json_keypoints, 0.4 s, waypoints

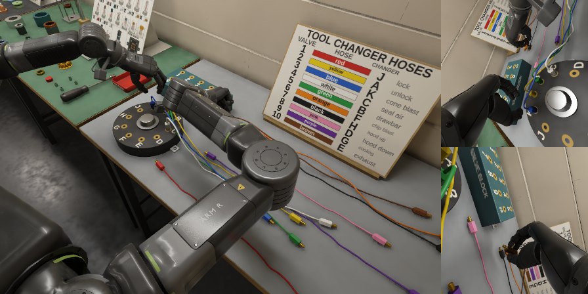R 625 -90 91, 27 -43 -86, 94 29 15, 12, tips 14 31 125, 24 59 126, 6 58 125, -10 43 56, -22 42 51. L 597 162 123, 24 7 -97, -56 82 -8, 26, tips 15 -26 124, 24 -68 125, 7 -68 125, -10 -40 65, -21 -39 59. Base. Camera 53 -390 645, 60 33 -73, 49 -87 0
{"right": {"points": [592.3, -37.6, 194.1, 609.8, -94.2, 88.5, 640.3, -84.8, 93.4], "thumb": [14.4, 31.2, 125.2], "index": [23.9, 58.6, 125.7], "middle": [6.3, 58.3, 125.4], "ring": [-10.1, 42.9, 56.0], "little": [-21.9, 41.9, 50.9]}, "left": {"points": [568.3, 153.6, 238.7, 584.4, 181.5, 120.8, 610.5, 143.3, 124.4], "thumb": [15.3, -26.1, 123.8], "index": [23.8, -67.6, 125.4], "middle": [6.7, -67.5, 125.5], "ring": [-10.0, -40.4, 65.4], "little": [-21.4, -39.1, 59.0]}, "base": [0.0, 0.0, 0.000]}

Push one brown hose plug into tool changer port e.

{"right": {"points": [569.0, -15.4, 188.8, 612.0, -90.2, 104.8, 629.6, -81.3, 108.3], "thumb": [15.4, 43.5, 121.9], "index": [22.6, 52.1, 123.7], "middle": [6.3, 52.0, 123.0], "ring": [-10.3, 43.2, 55.9], "little": [-21.1, 40.8, 52.2]}, "left": {"points": [585.8, 58.6, 288.7, 596.2, 95.2, 172.5, 629.4, 62.0, 174.5], "thumb": [15.4, -25.8, 123.9], "index": [23.7, -67.6, 125.3], "ring": [-10.0, -40.3, 64.8], "little": [-21.0, -39.3, 58.6]}, "base": [-0.1, 0.1, 0.001]}
